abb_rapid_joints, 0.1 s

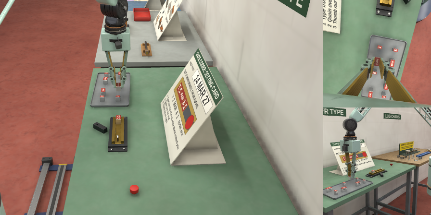R joints 32 44 96 0 40 -34, 728 -443 73, 1 -1 -100, -3 100 -1, 19. Torso joints 158. Camera -664 -506 758, 86 -8 -51, -8 -100 2
MoveAbsJ [32.4,44.1,95.6,-0.2,39.8,-33.8], vmax, fine, tool0;
g_MoveTo 18.8;
Set_torso [157.7];

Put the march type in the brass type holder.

MoveAbsJ [33.8,40.8,98.7,0.1,40.6,-35.4], vmax, fine, tool0;
g_MoveTo 13.1;
